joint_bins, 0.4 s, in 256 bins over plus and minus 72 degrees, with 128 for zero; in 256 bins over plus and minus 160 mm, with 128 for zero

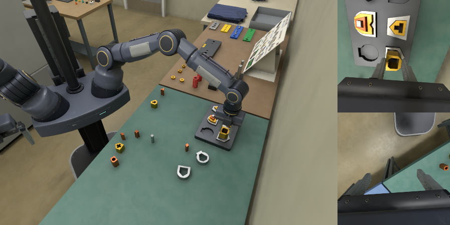R joints -11 1 -11 113 -22 67 9, 352 -272 240, 0 0 -100, 0 100 0, 110. L joints 24 56 -1 45 -18 71 -80, 598 471 77, 0 0 -100, 87 50 0, 36. Torso joints 535. Base. Camera 950 -57 807, -58 38 -72, 55 83 -1

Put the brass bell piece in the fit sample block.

128 128 128 128 128 128 128 255 128 129 128 128 128 127 128 0 128 128 128 128
